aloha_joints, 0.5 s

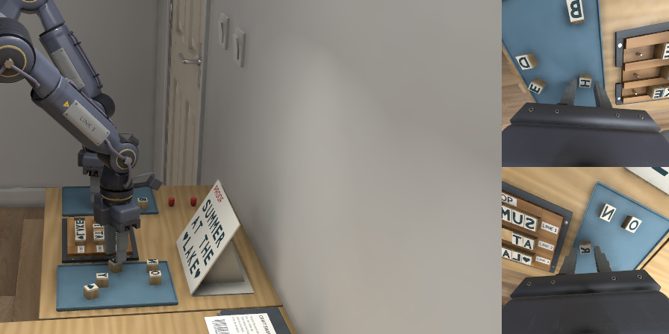R joints -24 54 -8 90 -17 44 -5, 495 -47 48, 0 1 -100, 60 -80 -1, 33. L joints 6 34 -7 113 -30 33 9, 412 276 40, 0 0 -100, -8 -100 0, 33. Torso joints 497. Base. Camera 644 -1494 796, 8 93 -35, 100 -6 8
[0.102, 0.587, -0.119, 1.976, -0.530, 0.576, 0.163, 0.30, -0.421, 0.935, -0.145, 1.574, -0.298, 0.775, -0.093, 0.30, 0.497, 0.000, 0.000, 0.000]

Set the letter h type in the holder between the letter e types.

[0.106, 0.625, -0.130, 1.972, -0.540, 0.540, 0.171, 0.00, -0.421, 0.936, -0.145, 1.574, -0.298, 0.775, -0.093, 0.30, 0.497, 0.000, 0.000, 0.000]
